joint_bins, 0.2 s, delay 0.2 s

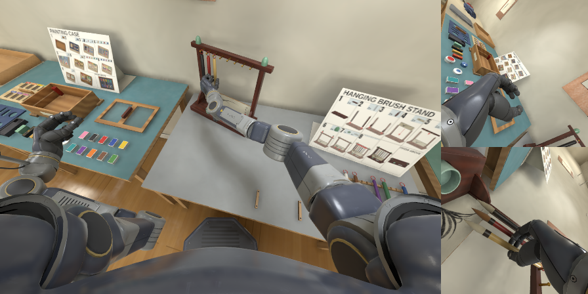R joints -10 64 -75 28 -55 -30 33, 801 32 223, 91 -42 0, 42 91 0, 11, tips 14 34 125, 24 59 125, 6 60 125, -10 42 58, -22 41 53. L joints 35 13 35 108 67 -68 30, 439 483 319, 89 -46 -3, -46 -89 -1, 22, tips 15 -28 125, 24 -65 125, 6 -65 126, -10 -40 66, -22 -39 60. Torso joints 567. Base. Head 0 57. Camera 103 2 675, 54 0 -84, 0 -100 0

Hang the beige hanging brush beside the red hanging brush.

129 128 128 129 128 128 128 0 128 128 128 128 128 128 128 128 128 128 128 128 128 128 128 128 128 128 128 128 128 128 59 128 128 128 128 128 128 128 128 128 128 128 128 128 128 128 128 128 128 128 128 128
